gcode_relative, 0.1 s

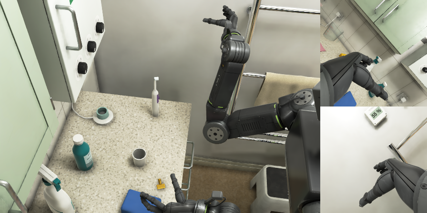R 394 -482 428, 76 -64 -7, -64 -77 3, 81, tips 13 -10 103, 18 89 104, 3 90 105, -11 90 102, -24 88 86. L 501 121 274, 69 -72 4, -72 -69 2, 81, tips 13 10 103, 18 -89 104, 3 -89 105, -11 -90 102, -24 -88 86. Camera 429 585 1155, 10 -65 -76, -99 -15 0

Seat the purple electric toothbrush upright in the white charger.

T1 G91 G1 X1.4 Y0.0 Z-0.6
